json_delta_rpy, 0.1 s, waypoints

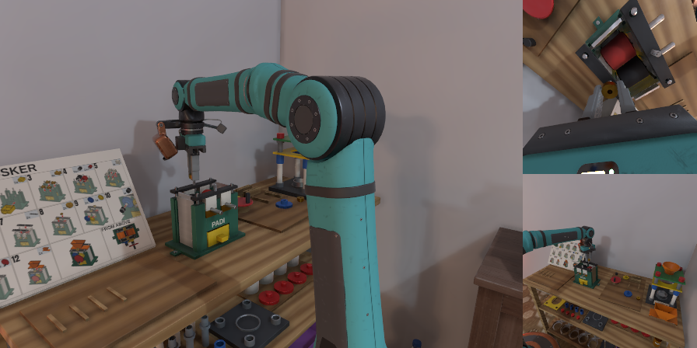R 681 -144 194, 0 1 -100, -93 37 0, 26. Base. Camera -149 453 464, 66 -70 -26, -73 -69 0

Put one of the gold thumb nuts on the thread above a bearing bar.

{"arm": {"position": {"x": 0.0, "y": -0.2, "z": -6.2}, "rotation": {"roll": 0.0, "pitch": 0.0, "yaw": -0.4}, "grip": 0.00}, "base": {"forward": -0.6, "left": 0.3, "turn_left": 0.0}}
